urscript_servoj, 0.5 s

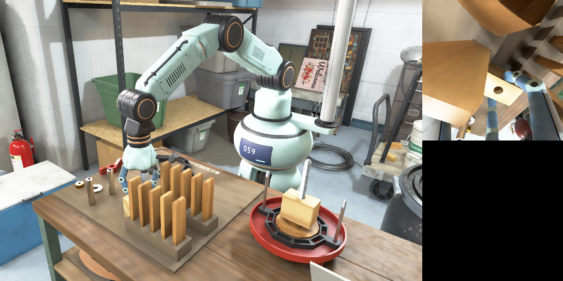R joints 5 55 65 0 57 -7, 639 -51 70, 0 0 -100, 100 3 0, 48, tips 0 -34 147, 27 14 149, -28 15 149. Torso joints 320. Base. Camera 1120 529 549, -74 -54 -39, -60 80 4
servoj([0.0794, 0.9546, 1.1303, 0.0078, 0.9910, -0.1181])
rq_move(169)
set_thumb([0.000, -0.034, 0.147])
set_index([0.027, 0.014, 0.149])
set_middle([-0.028, 0.015, 0.149])
set_torso([0.320])
set_base([0.000, 0.000, 0.0000])

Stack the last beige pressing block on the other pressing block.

servoj([0.0807, 0.8614, 1.0989, 0.0059, 1.1172, -0.1171])
rq_move(197)
set_thumb([0.000, -0.023, 0.143])
set_index([0.014, 0.009, 0.145])
set_middle([-0.015, 0.009, 0.145])
set_base([0.000, 0.000, 0.0001])
